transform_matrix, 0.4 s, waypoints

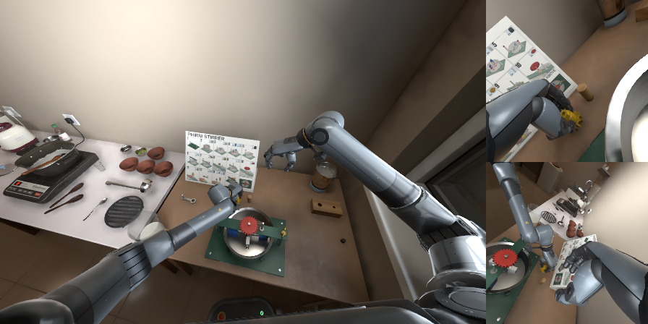R 530 -168 352, 1 1 -100, 42 91 1, 44, tips 17 17 124, 26 77 125, 6 77 124, -13 40 67. L 592 -8 45, 5 -4 -100, -85 52 -6, 15, tips 16 -29 123, 25 -62 125, 6 -60 124, -13 -41 58. Base. Head -4 46. Camera 131 -6 799, 69 -5 -72, -7 -100 0
right matrix: -0.908 0.418 0.008 0.530 0.419 0.908 0.008 -0.168 -0.003 0.011 -1.000 0.352; gripper: 0.044; thumb: 0.017 0.017 0.124; index: 0.026 0.077 0.125; middle: 0.006 0.077 0.124; ring: -0.013 0.040 0.067
left matrix: -0.521 -0.852 0.049 0.592 -0.853 0.520 -0.043 -0.008 0.011 -0.064 -0.998 0.045; gripper: 0.015; thumb: 0.016 -0.029 0.123; index: 0.025 -0.062 0.125; middle: 0.006 -0.060 0.124; ring: -0.013 -0.041 0.058
base: 0.000 0.000 0.000
head: -0.072 0.802

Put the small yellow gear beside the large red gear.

right matrix: -0.908 0.418 0.009 0.530 0.418 0.908 0.008 -0.168 -0.005 0.011 -1.000 0.352; thumb: 0.017 0.016 0.124
left matrix: -0.525 -0.850 0.046 0.553 -0.851 0.523 -0.043 -0.027 0.012 -0.062 -0.998 0.120; gripper: 0.000; thumb: 0.019 -0.047 0.119; index: 0.024 -0.051 0.122; middle: 0.006 -0.053 0.121; ring: -0.013 -0.042 0.056
